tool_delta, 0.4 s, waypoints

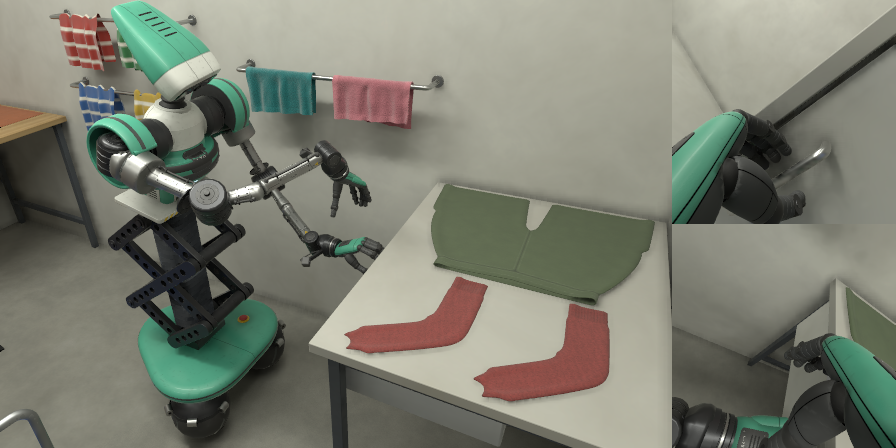R 5 714 1337, -6 100 -7, 64 9 76, 96, tips 15 -12 123, 21 106 124, 4 106 125, -13 106 122, -28 104 102. L 87 861 1224, 73 56 -39, -49 83 26, 41, tips 15 -20 124, 21 -76 126, 4 -76 126, -12 -74 122, -27 -76 109. Base. Camera 976, -2 50 87, 100 4 0

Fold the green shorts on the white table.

R492484500499500501496t500505502i500496501m500497500r500497500l500498502 L486516431496497496505t500504501i500499500m500498499r500497500l500497500 B500500500
